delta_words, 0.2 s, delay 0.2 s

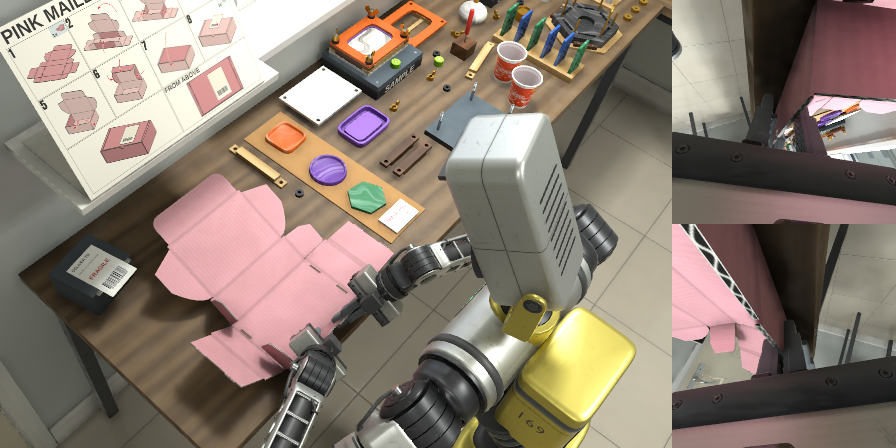R 108 1264 698, -68 70 -21, 67 48 -56, 3. L 70 1261 650, 9 70 71, -67 -48 56, 23. Base. Camera 1303, 6 80 59, 100 -8 0

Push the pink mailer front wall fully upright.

R right 0 tipaway 0 close 2 L near 1 tipaway 0 close 23 B500500500
